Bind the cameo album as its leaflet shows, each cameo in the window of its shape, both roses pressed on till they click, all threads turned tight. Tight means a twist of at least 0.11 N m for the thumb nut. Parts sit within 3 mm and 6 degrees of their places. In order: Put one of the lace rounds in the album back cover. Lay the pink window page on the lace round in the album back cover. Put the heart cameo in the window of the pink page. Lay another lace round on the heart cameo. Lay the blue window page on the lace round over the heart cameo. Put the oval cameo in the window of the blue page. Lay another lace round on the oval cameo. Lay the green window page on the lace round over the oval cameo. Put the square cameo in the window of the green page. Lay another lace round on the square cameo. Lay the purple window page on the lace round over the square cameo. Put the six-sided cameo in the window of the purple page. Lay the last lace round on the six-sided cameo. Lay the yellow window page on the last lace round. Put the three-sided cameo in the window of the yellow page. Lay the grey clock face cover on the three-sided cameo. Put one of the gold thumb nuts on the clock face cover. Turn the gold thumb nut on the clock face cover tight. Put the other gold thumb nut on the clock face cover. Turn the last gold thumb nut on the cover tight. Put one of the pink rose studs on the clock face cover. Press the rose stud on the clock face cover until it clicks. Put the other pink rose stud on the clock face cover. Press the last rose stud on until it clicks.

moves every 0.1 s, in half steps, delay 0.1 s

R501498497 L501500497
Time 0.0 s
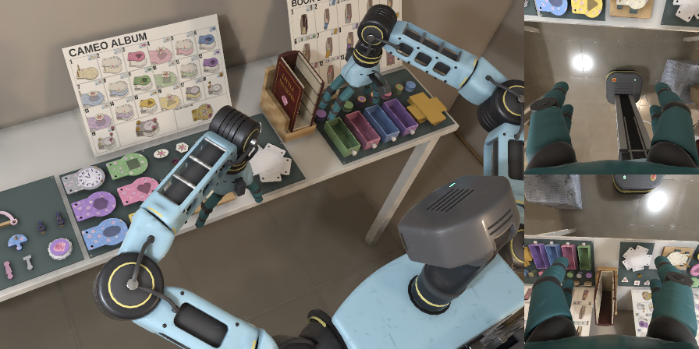C553 R577721472500600500413500450112t519434631i519566631m481566631r481434631e643678433 L507724398500600500587500550112t519566631i519434631m481434631r481566631e472682331

B502501500
B509504499
B517507498
B526511497
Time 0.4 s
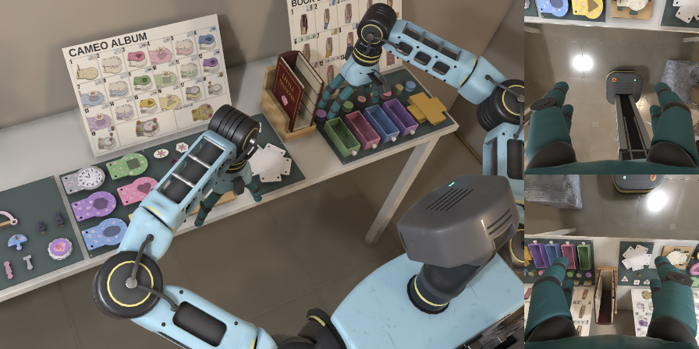C553 R576720473500600500413500450112t519434631i519566631m481566631r481434631e641678434 L506724399500600500587500550112t519566631i519434631m481434631r481566631e471682332

L495502503 B534514497
B541517496
B546519496
B550521495
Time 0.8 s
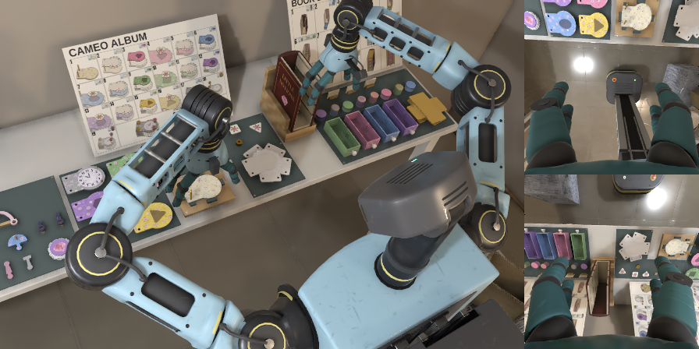C553 R564721484500600500413500451112t519434631i519566631m481566631r481434631e630678442 L493724411500600500587500549112t519566631i519434631m481434631r481566631e459682343

B553522495
B555523495
B555523495
B554522495
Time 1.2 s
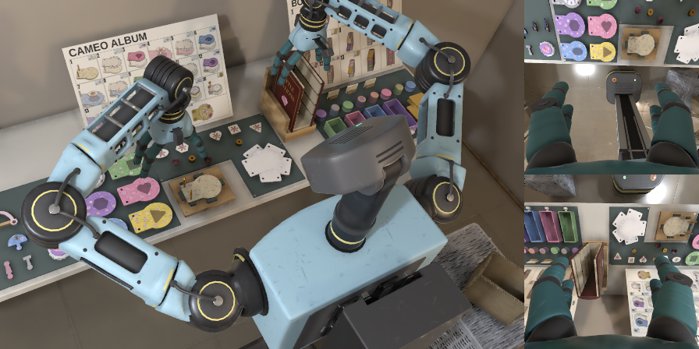C553 R547721499500600500412500452112t519434631i519566631m481566631r481434631e613678456 L475724427500600500588500548112t519566631i519434631m481434631r481566631e441682359

B551521495
B546519495
B540517496
B533514497
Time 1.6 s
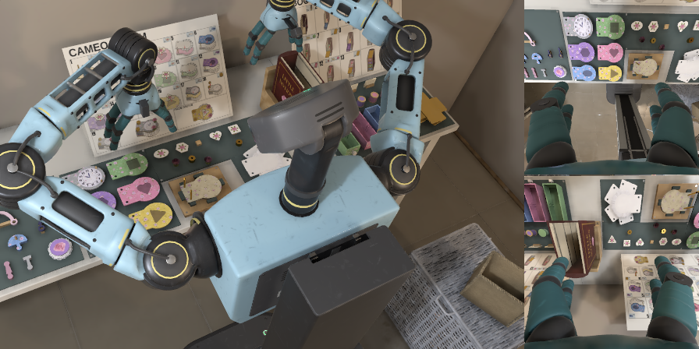C553 R531721514500600500411500454112t519434631i519566631m481566631r481434631e597678470 L458724443500600500589500546112t519566631i519434631m481434631r481566631e422682375

B526511498
B517507498
B509504499
hold
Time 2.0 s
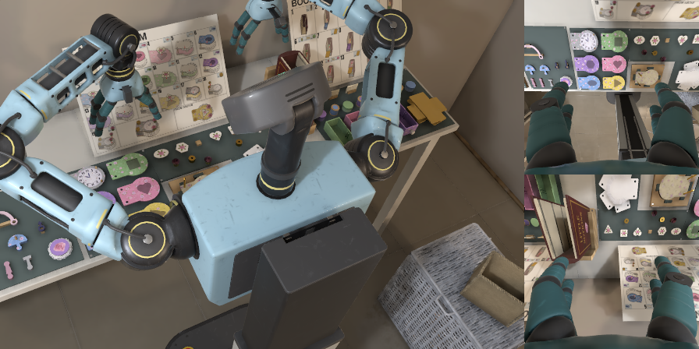C553 R524721520500600500411500454112t519434631i519566631m481566631r481434631e588678478 L450724450500600500589500546112t519566631i519434631m481434631r481566631e413682384

hold
hold
R500502500
hold
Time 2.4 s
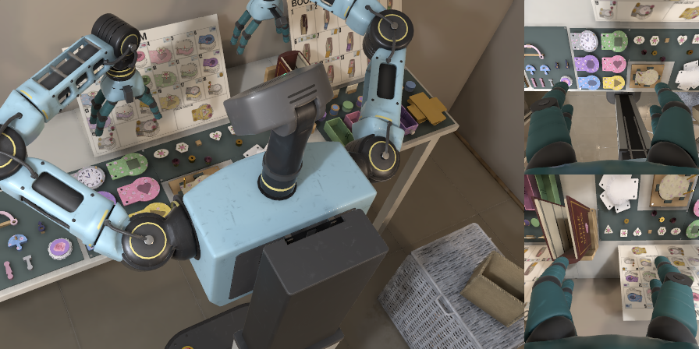C553 R524720520500600500411500454112t519434631i519566631m481566631r481434631e588678478 L451724450500600500589500546112t519566631i519434631m481434631r481566631e412682385

hold
hold
hold
R500512487500490500500t500508500i500492500m500492500r500508500 L503514496499488498500t500492500i500508500m500508500r500492500
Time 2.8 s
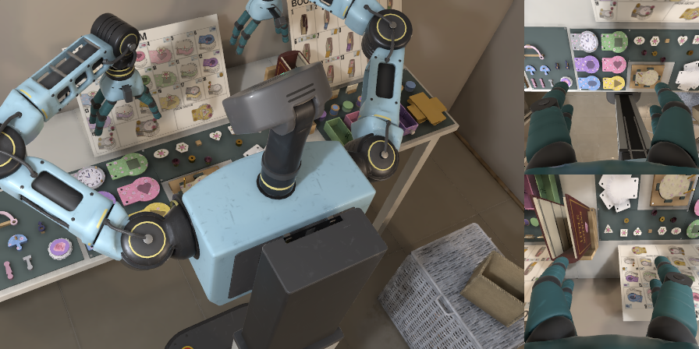C553 R524721520500600500411500454112t519434631i519566631m481566631r481434631e587678478 L450724450500600500589500546112t519566631i519434631m481434631r481566631e412682385

R498528474501478502500t500512500i500488500m500488500r500512500 L505534497497474499500t500488500i500512500m500512500r500488500
R497552457503460501500t500511500i500489500m500489500r500511500 L507562496494452496500t500489500i500512500m500512500r500488500
R497570441504444503500t500511499i500490499m500490499r500510499 L510584497493434495500t500489500i500511500m500511500r500489500
R497588426504430503500t500511500i500489500m500489500r500511500 L512606496494416492500t500489500i500511500m500511500r500489500
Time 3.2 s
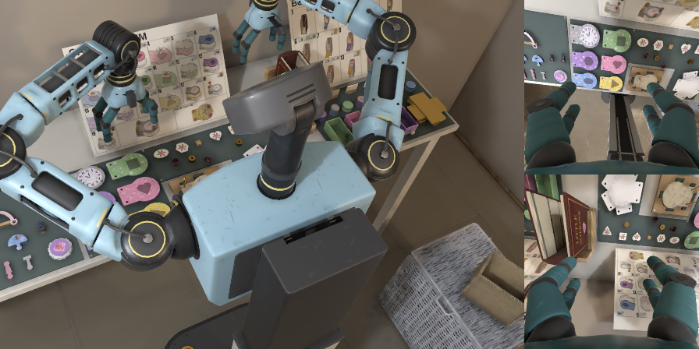C553 R523726516500600501419500442092t519446631i519554632m481554632r481446632e590679479 L451731450502600498580500560092t519554631i519446631m481446631r481554631e412684385

R497602412502420504500t500511500i500489500m500489500r500511500 L512620496493404490500t500489500i500511500m500511500r500489500
R497608408503414505500t500512500i500488500m500488500r500512500 L509628496494398487500t500489500i500511500m500511500r500489500e487544496
R499610404501412506500t500512500i500489500m500489500r500511500 L505630497496396487500t500489500i500511500m500511500r500489500e487544493
R501610403501412506500t500505500i500489500m500489500r500511500 L504632498498396487500t500490500i500511500m500511500r500489500e488544488
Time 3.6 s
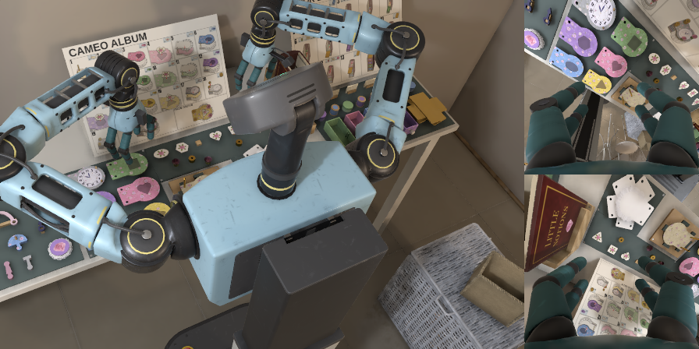C553 R523743503497600503452501412064t519461631i519542631m481542631r481458631e597685479 L453750450509600496537500593065t519540631i519458631m481458631r481542631e410690386

R503610403500412504500t500505500i500495500m500495500r500505500 L503630496500396487500t500495500i500504500m500504500r500496500
R503610403498414505500i500495500m500495500r500505500e515538504 L501620497501404488500t500497500i500505500m500505500r500495500
R504608404498414505500t500507499i500491499m500491499r500509499e507536505 L498606496504416489500t500494499i500509499m500509499r500491499
R507602411496420506500t500501500i500499500m500499500r500501500e503534505 L498582496504434491500t500499500i500503500m500503500r500497500
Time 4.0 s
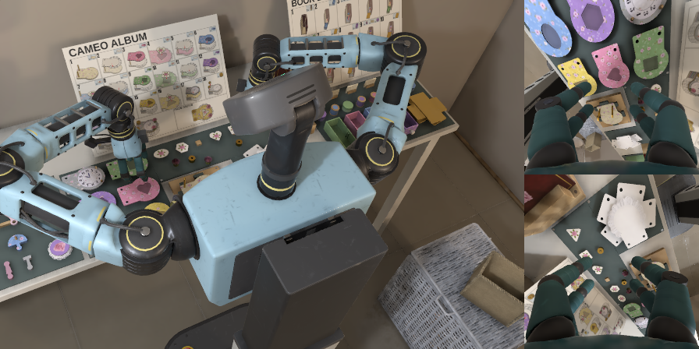C553 R523762487493600501501501400050t519467631i519534631m481534631r481466631e601692479 L453772450517599503480500598050t519532631i519466632m481466632r481534632e408698384

R507590420496428506500i500500499m500500499r500500499 L498558496504452494500t500501500
R507570438498444505500i500502500m500502500r500498500 L501532497503472496500i500498500m500498500r500502500
R506550454499460503500 L501516497502486499500
R505528473499478503500
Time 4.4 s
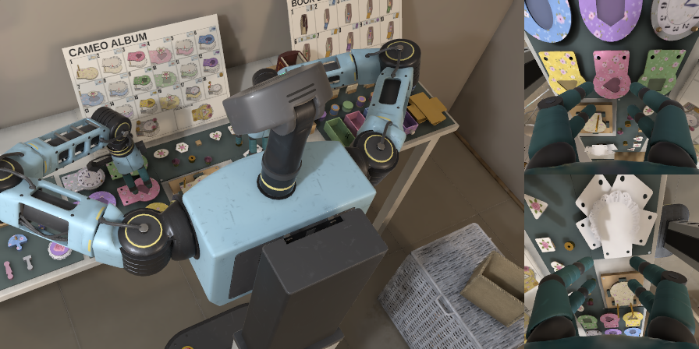C553 R524776474491600496540500408047t519468631i519532631m481532631r481468631e601698480 L453781450519598509455500589047t519532631i519468631m481469631r481532631e407702382

hold
hold
R501500497
R501500497500500500500
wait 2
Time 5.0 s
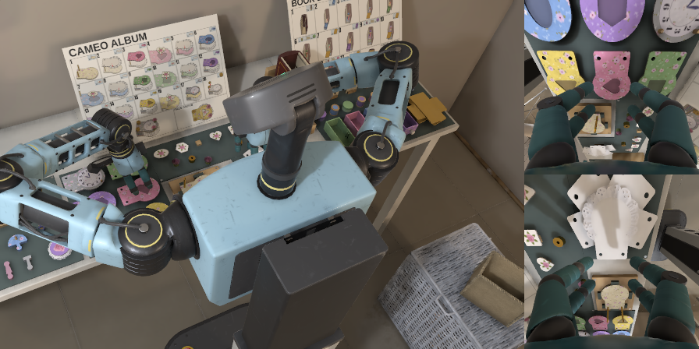C553 R524779472491599495546500411048t519468631i519532631m481532631r481468631e601699480 L453782450518598510454500589048t519532631i519468631m481468631r481532631e407702382

hold
L501498497
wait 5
R504510498 L502510499
R504522498 L504522498
R504538498500498500500 L504538498
R504546498 L504548498
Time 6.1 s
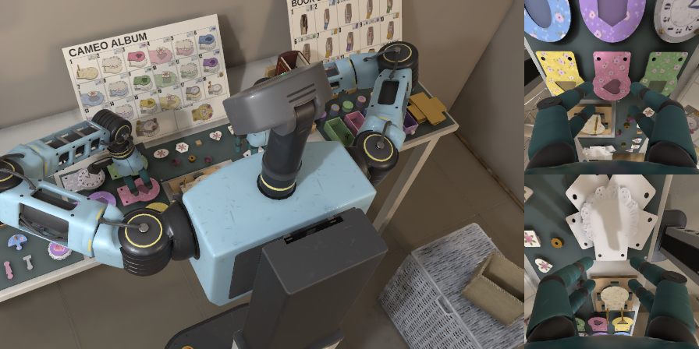C553 R524780472491599495546500411048t519468631i519532631m481532631r481468631e601700481 L453783450518598510454500589048t519532631i519468631m481468631r481532631e407703382

R504546498 L504546498
R502536499 L503538496
R501522497 L501522497
R501510497
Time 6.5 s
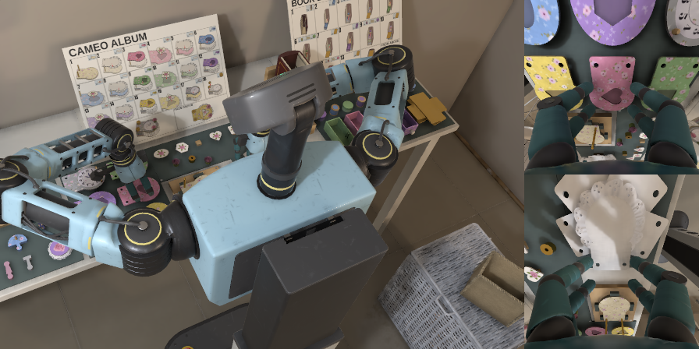C553 R524788472491599495547500412048t519468631i519532631m481532631r481468631e600703481 L454790450518598509454500589048t519532631i519468631m481468631r481532631e408706384

hold
hold
R502500499
hold
Rt500512500i500488500m500488500r500512500 Lt500488500i500512500m500512500r500488500
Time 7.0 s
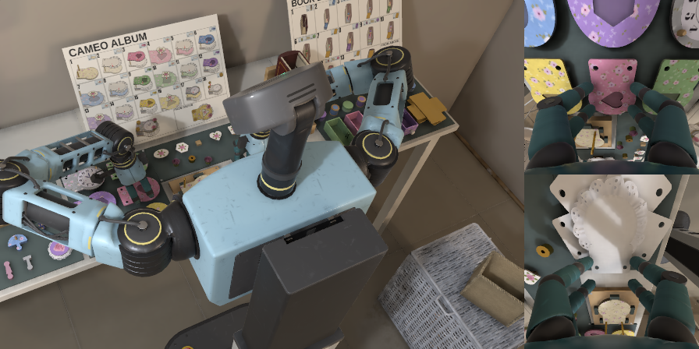C553 R524789472491599495547500411048t519468631i519532631m481532631r481468631e599704481 L454792450518598510454500589048t519532631i519468631m481468631r481532631e408707384

hold
Rt500513500i500488500m500488500r500512500 Lt500488500i500512500m500512500r500488500
Rt500503499i500496499m500499499r500501499 Lt500497499i500504499m500502499r500498499
Rt500506497i500489497m500496498r500504498 Lt500494498i500510497m500504498r500496498
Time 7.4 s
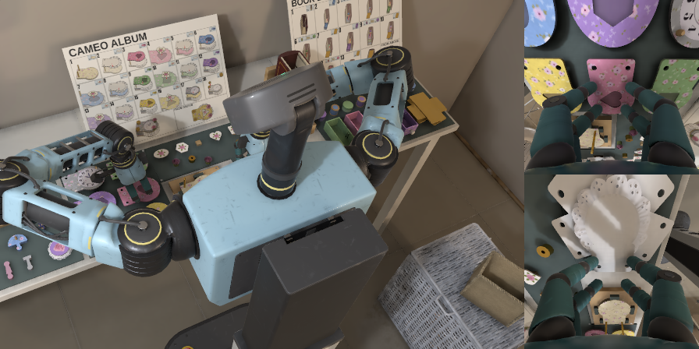C553 R524789472491599495547500411037t519475632i519529633m481520631r481479631e599704481 L454792450518598510454500589037t519526632i519472632m481480631r481520631e408707384

Rt500509496i500483494m500492496r500508496 Lt500490496i500516495m500509496r500491496
R499492498t500510496i500482494m500490496r500510496 L500492496t500489496i500517494m500510496r500490496
R496480496i500482495m500493498r500507498 L501476493
R480470487t500511497 L496458478m500503499r500497499
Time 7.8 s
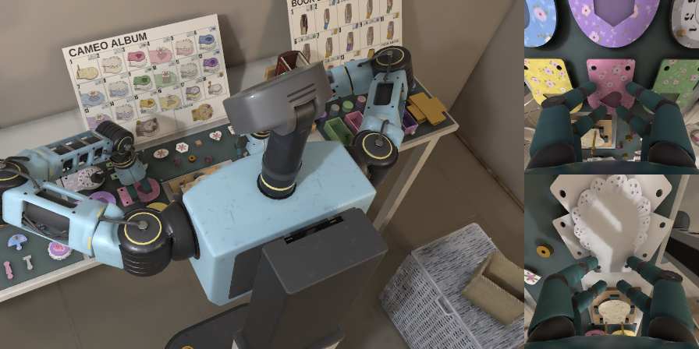C553 R524789472491599495547500411037t519475631i519528632m481513627r481487627e599704481 L454791450518598510454500589037t519526631i519472632m481487628r481513628e408707384

R461466475m500499500r500501500 L490442453i500518495
R436468461499500503500e436484516 L486436431
R414472449 L484436419499500498500
R400476443498500505500 L486446422
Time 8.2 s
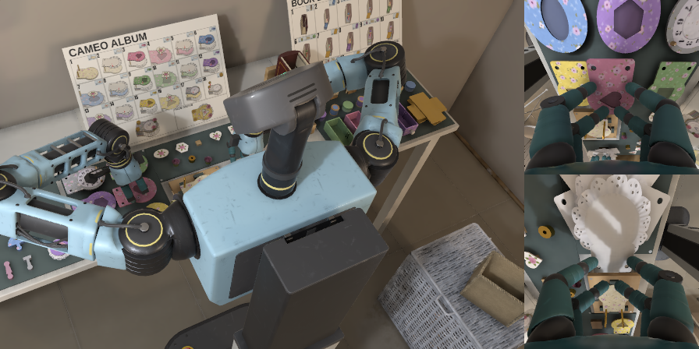C553 R517783468490599495546500411037t519475631i519528632m481512627r481488627e595702483 L452782442518598510454499589037t519526631i519472631m481489627r481511627e406704376

R395478438498500505500 L488458436
R399480441496500506500 L493472459
R412482448 L497484477
R428484458
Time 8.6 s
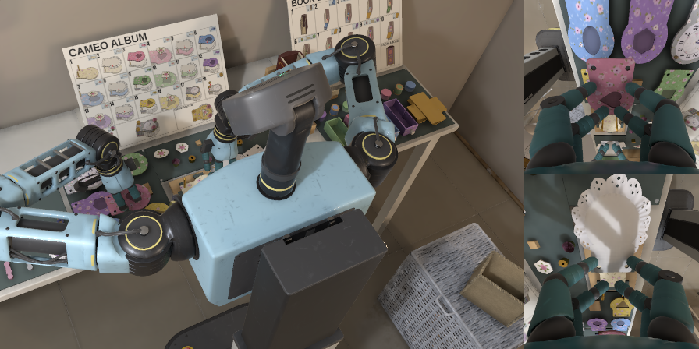C553 R500780458488599494546500411037t519475631i519528632m481512627r481488627e578701485 L450775432519598510454500589037t519526631i519472631m481489627r481511627e404702363

R447488466498500505500e445496494
R464492478
hold
hold
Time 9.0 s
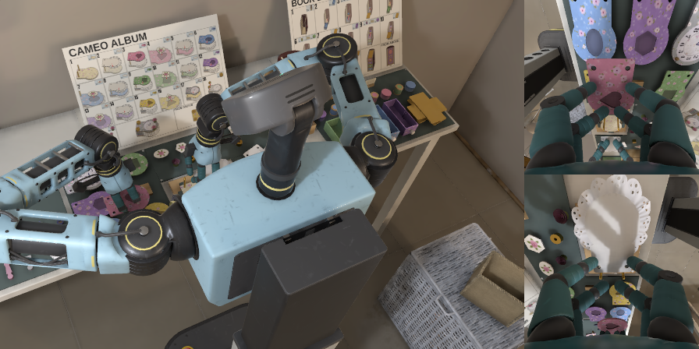C553 R491778453487599493546500411037t519475631i519528632m481512627r481488627e567701484 L450775432519598510454500589037t519526631i519472631m481489627r481511627e404702361

hold
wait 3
R504498500
hold
hold
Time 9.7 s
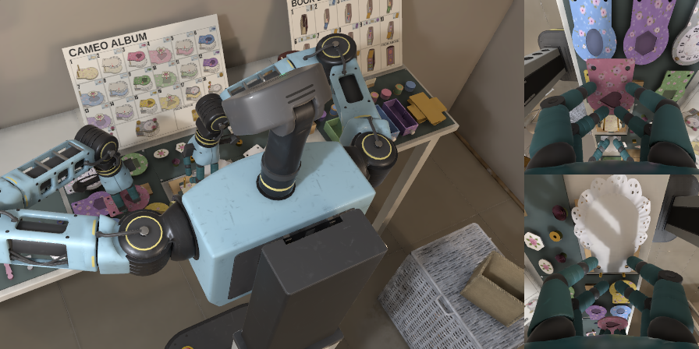C553 R491778453486599493546500411037t519475631i519528632m481512627r481488627e566701484 L450775432519598510454500589037t519526631i519472631m481489627r481511627e404702361

hold
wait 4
R494500496499500498500
R485500492497500499500
R475500486
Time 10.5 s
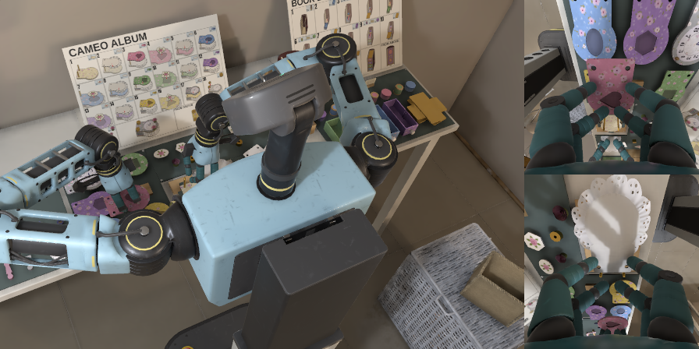C553 R490778453486599493546500411037t519475631i519528632m481512627r481488627e566701484 L450775432519598510454500589037t519526631i519472631m481489627r481511627e404702361

R469502482
R471506483
R479510488501502502500
R490512494
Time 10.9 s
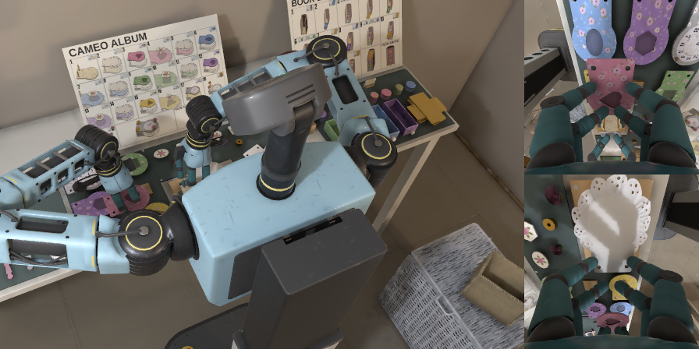C553 R485779450487599491546499411037t519475631i519528632m481512627r481488627e561702483 L450775432519598510454500589037t519526631i519472631m481489627r481511627e404702361

R496512497
hold
hold
hold
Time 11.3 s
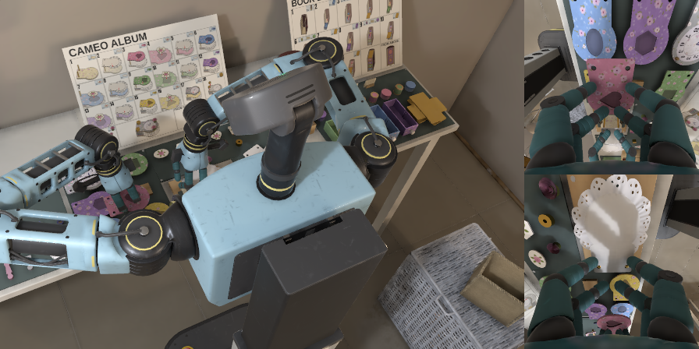C553 R484781450486599492546499411037t519475631i519528632m481512627r481488627e559703482 L450775432519598510454500589037t519526631i519472631m481489627r481511627e404702361

R504500498
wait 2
R502506499
R502512499
R502522499
R502530499
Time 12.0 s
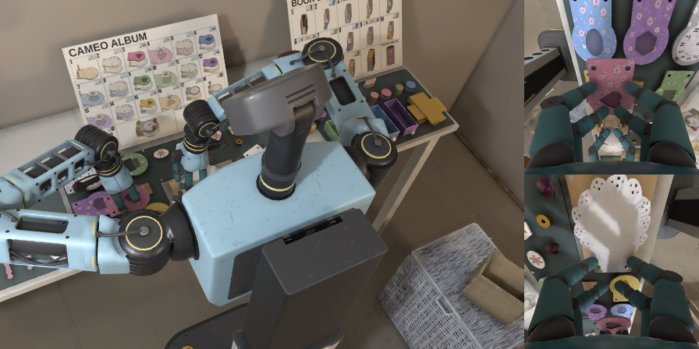C553 R484782450486599492546499411037t519475631i519528632m481512627r481488627e559704482 L450775432519598510454500589037t519526631i519472631m481489627r481511627e404702361

R502534499
R504536498
R504530498
R504522500
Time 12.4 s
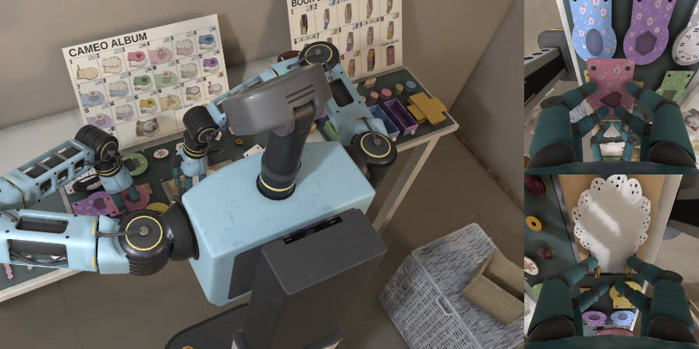C553 R484787450486599492546499411037t519475631i519528632m481512627r481488627e558706482 L450775432519598510454500589037t519526631i519472631m481489627r481511627e404702361

R502512499
R502506499
hold
hold
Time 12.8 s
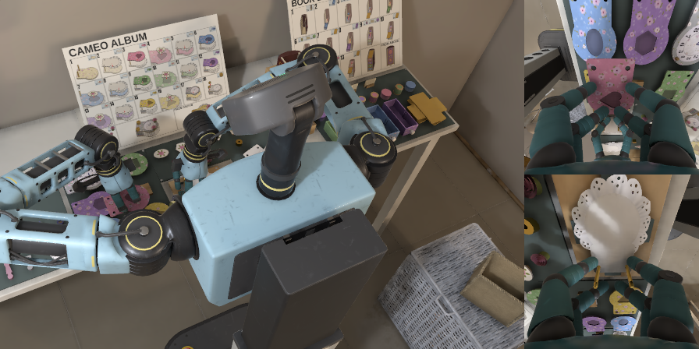C553 R484790450486599492546499411037t519475631i519528632m481512627r481488627e558708482 L450775432519598510454500589037t519526631i519472631m481489627r481511627e404702361

hold
Rt500508498i500485496m500503501r500497501
Rt500497502i500498501m500515506r500485506
Rt500478504i500513503m500530507r500470507
Rt500465501i500533501m500545503r500455503
Ri500537499m500541499r500459499
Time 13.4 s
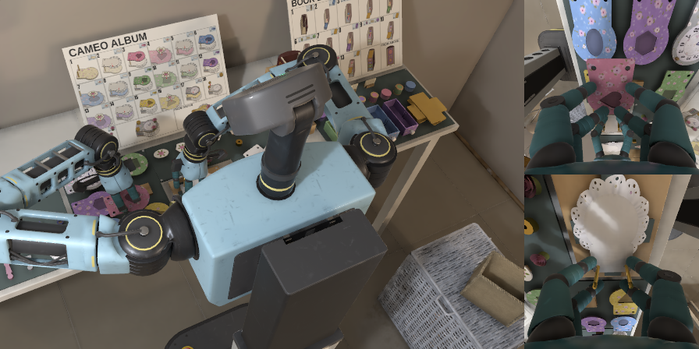C553 R484790450486599492546499411044t519469633i519529633m481524632r481476632e558708482 L450775432519598510454500589037t519526631i519472631m481489627r481511627e404702361

Rt500482497
Rt500490498i500513497m500514497r500486497
hold
hold
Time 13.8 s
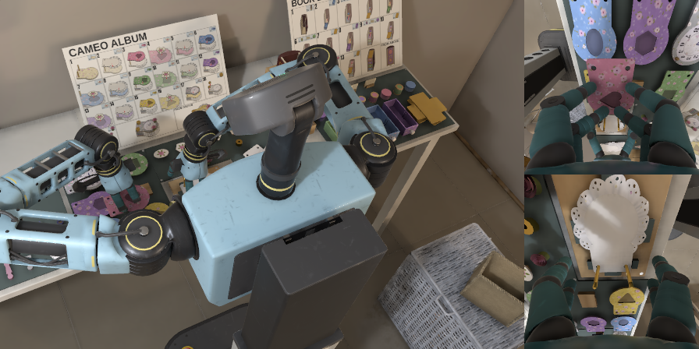C553 R484790450486599492546499411111t519437632i519564632m481564632r481436632e558708482 L450775432519598510454500589037t519526631i519472631m481489627r481511627e404702361

R503484501t500511500i500489500m500489500r500511500 L514498506
R504468503501498502500t500512500i500489500 L529498514
R510452520502492499500t500510499i500490499m500489499r500511499 L552498523e505490560
R518448540503482496500t500510499i500491499m500490499r500510499 L570498532e508484579
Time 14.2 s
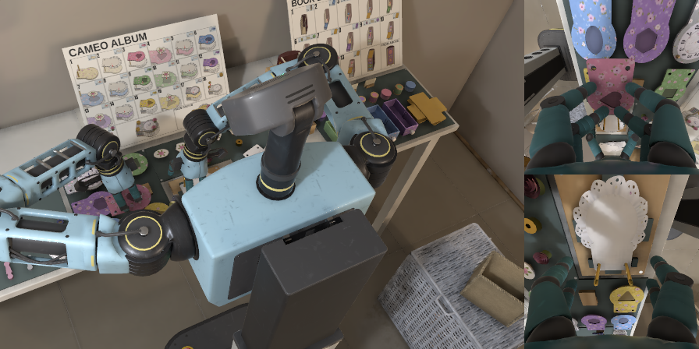C553 R484788450486599492546500411098t519443632i519558632m481558632r481442632e558707482 L451775433519598510454500589037t519526631i519472631m481489627r481511627e404702363

R528466573505468493500t500511498i500490499m500490499r500510499 L588498541
R534490599508456489500t500512493i500489496m500488494r500512494 L600498548
R537512615510450488500t500515485i500488489m500487487r500513487 L609498553
R541520623512448488500t500515484i500483483m500483483r500517483 L613498556
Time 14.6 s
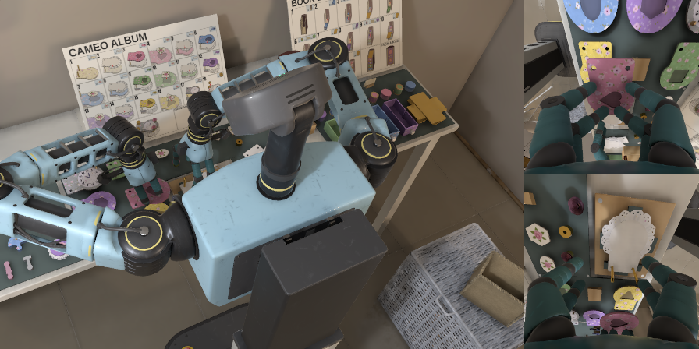C553 R487782460490599493559500419074t519457629i519546630m481545630r481455630e563704483 L464775439518598509454500589037t519526631i519472631m481489627r481511627e406700378

R541524623513446489500t500512487i500485484m500486485r500514485 L614498555
R541524623513446489500t500508492i500489488m500490489r500510489 L611498552e564498611
R540526621515446490500t500503497i500496495m500496496r500504496 L601498546
R538524617516448492500t500502498i500498497m500498497r500502497 L588498541
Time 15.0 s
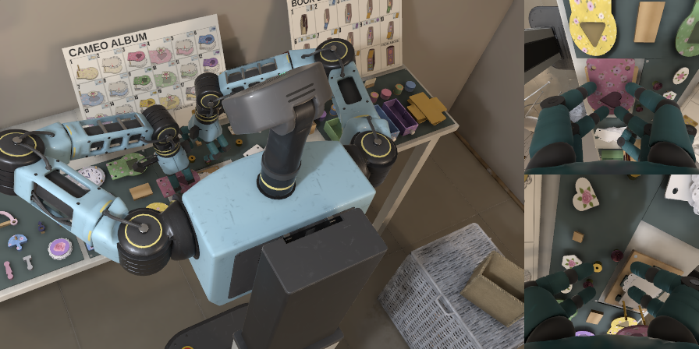C553 R494786481498600497581500441039t519473611i519528613m481528613r481472613e567705484 L482775449518598509454500589037t519526631i519472631m481489627r481511627e415700398

R536522607515452495500t500500499i500499500m500499500r500501500 L569498531
R531520594513458496500t500502499i500496499m500496499r500504499 L549498522
R524514571512466496500t500500499i500498499m500499499r500501499 L529498513
R516510550510476497500t500502499i500497498m500497498r500503498 L513498504
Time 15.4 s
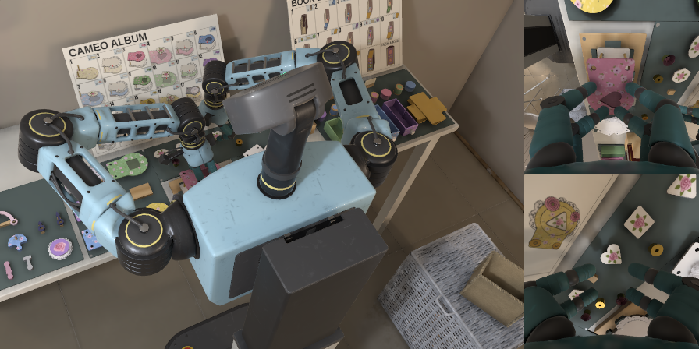C553 R500790500502600504594500465035t519475610i519526611m481525611r481475611e569707484 L495775455518598509454501589037t519526631i519472631m481489627r481511627e423700409

R510504529506486499500t500499500i500500499m500501499r500499499
R504502513
hold
hold
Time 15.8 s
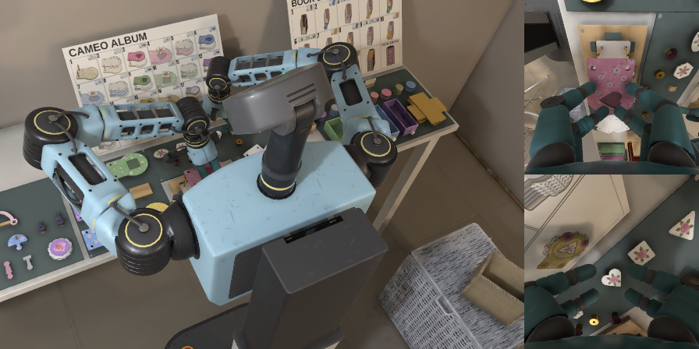C553 R502791507502600508597500476033t519475609i519524610m481524609r481476609e569707484 L496775456519598509454500589037t519526631i519472631m481489627r481511627e424700410

hold
hold
hold
R500498496
hold
R498498496
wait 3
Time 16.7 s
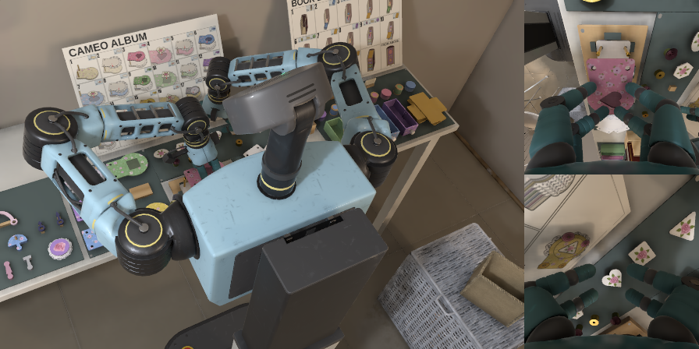C553 R501791506502600508597500476033t519475609i519525610m481525609r481475609e569707484 L496775456519598509454500589037t519526631i519472631m481489627r481511627e424700410

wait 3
L496506497
L489514496500502500500
L487522496
L488526495
L493524495498502501500
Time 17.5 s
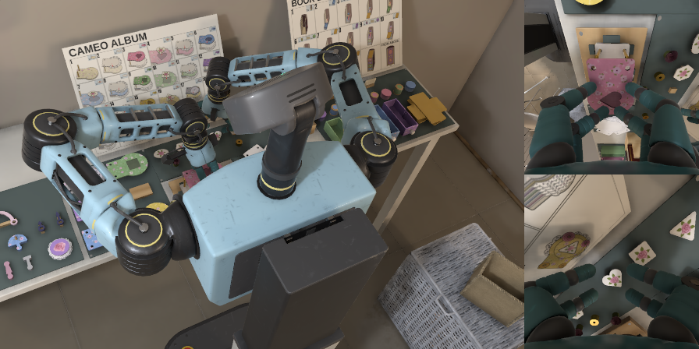C553 R501791506502600508597500476033t519475609i519525610m481525609r481475609e569707484 L495777455519598509455500589037t519526631i519472631m481489627r481511627e423701410

L496518497
L499510498
hold
hold
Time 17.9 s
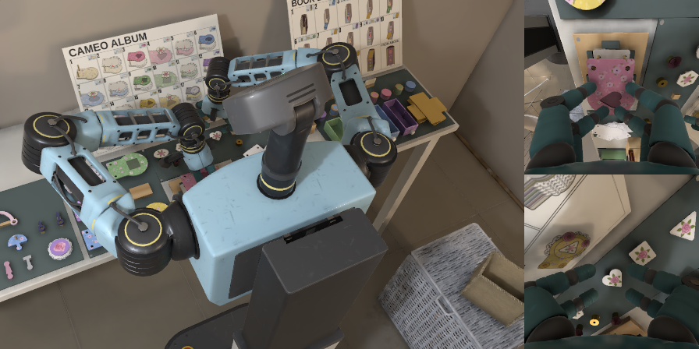C553 R501791506502600508597500476033t519475609i519525610m481525609r481475609e569707484 L494780455519598508456501590037t519526631i519472631m481489627r481511627e423703410

hold
L501504497
L501512497
L501522497
L501528497
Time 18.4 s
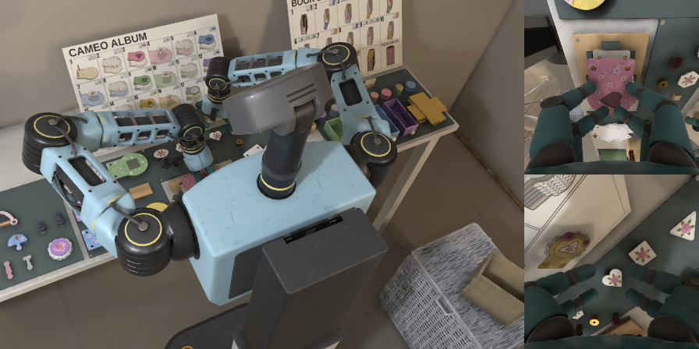C553 R501791506502600508597500476033t519475609i519525610m481525609r481475609e569707484 L494781455519598508456501590037t519526631i519472631m481489627r481511627e424703410

L499532498
L499534498
L499530498
L502522499
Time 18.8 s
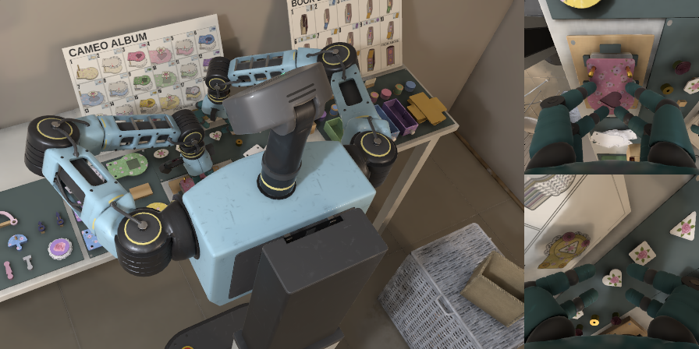C553 R501791506502600508597500476033t519475609i519525610m481525609r481475609e569707484 L494786455519598508456501590037t519526631i519472631m481489627r481511627e424706410

L502512499
hold
hold
hold
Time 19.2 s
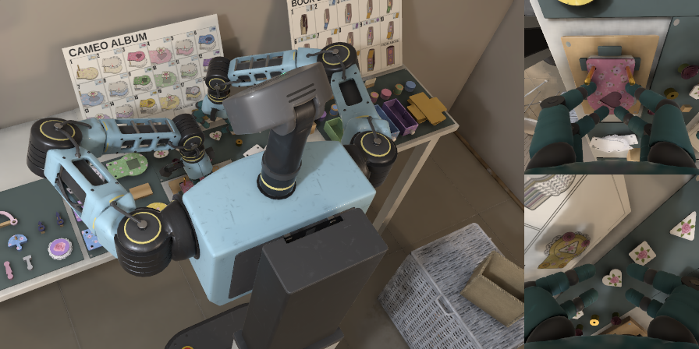C553 R501791506502600508597500476033t519475609i519525610m481525609r481475609e569707484 L494789455519598508456501590037t519526631i519472631m481489627r481511627e425707411

R501506497 L501500497503500501500r500501500
R501514497 Lt500493499i500513497m500495502r500505502
R504524498 Lt500501500i500503499m500486503r500514503
R502530499 L499498498t500506500i500497499m500480503r500519503
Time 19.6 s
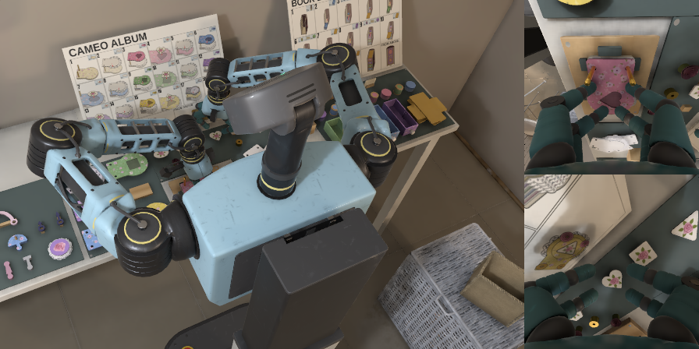C553 R501793506502600508597500476034t519475609i519525610m481525609r481475609e569708484 L494789455518598509456500590037t519526631i519472631m481487628r481514628e425707411

R502528499 Lt500507500i500495500m500483502r500516502
R501524497 L499496498t500505500
L501484497i500497500
L498466496i500499500
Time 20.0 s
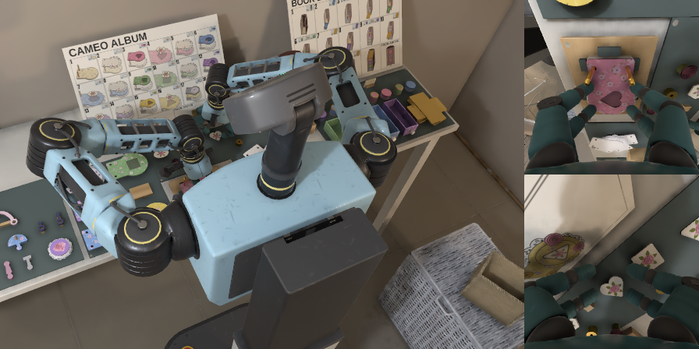C553 R502798506502600508597500476034t519475609i519525610m481525609r481475609e568710484 L494789455518598509456500590047t519532631i519468631m481469631r481531631e424707411

L488444490
L474428479e470458466
Re493496499 L445436461e452462439
L420454442e437470413
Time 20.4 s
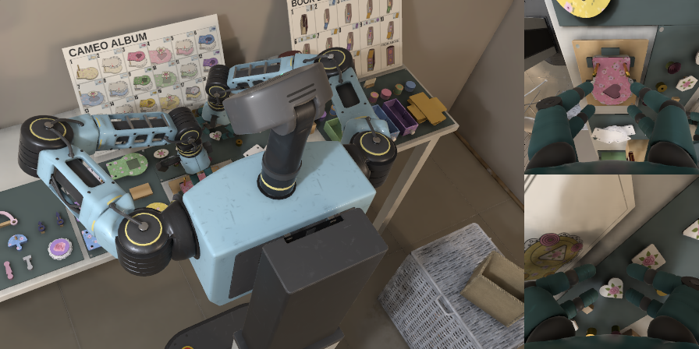C553 R502798506502600508597500476034t519475609i519525610m481525609r481475609e568711484 L491780453518598510455499590048t519532631i519468631m481468631r481532631e422703408

R499498498 L400476429e430484390
L390490423497498499500e433494375
L388498419e440502362
L388500419498498501500e453506356
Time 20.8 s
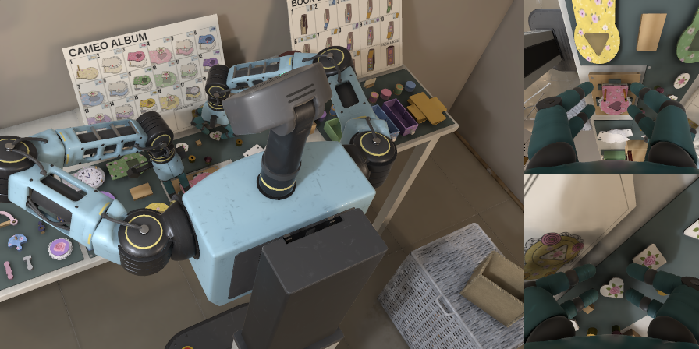C553 R501798506502600508597500476034t519475609i519525610m481525609r481475609e567710484 L475776442519598510455499589048t519532631i519468631m481468631r481532631e411699392

L389500421
L389500421
L389502421
L390504423
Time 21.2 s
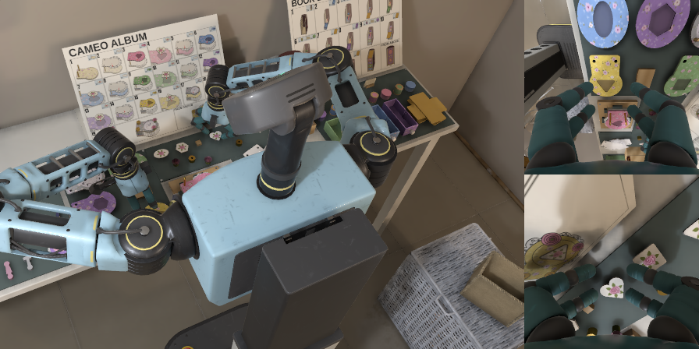C553 R501798506502600508597500476034t519475609i519525610m481525609r481475609e567710484 L456776430519598511454499589048t519532631i519468631m481468631r481532631e404701366

L402510428498498501500
L416520439
L443530457
L468534476
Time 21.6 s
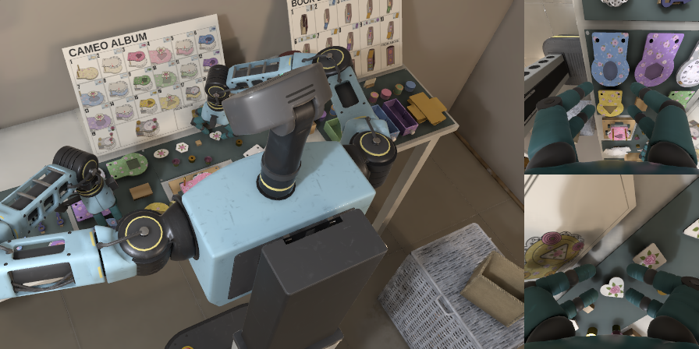C553 R501798506502600508597500476034t519475609i519525610m481525609r481475609e567710484 L440778419519598511454499589048t519532631i519468631m481468631r481532631e407705344

L488526488
hold
hold
hold
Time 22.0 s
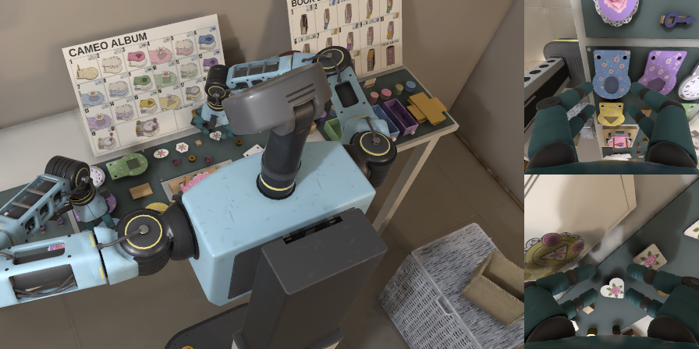C553 R501798506502600508597500476034t519475609i519525610m481525609r481475609e567710484 L437782417519598510454500589048t519532631i519468631m481468631r481532631e408707340

hold
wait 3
R504500500 L503498501
hold
hold
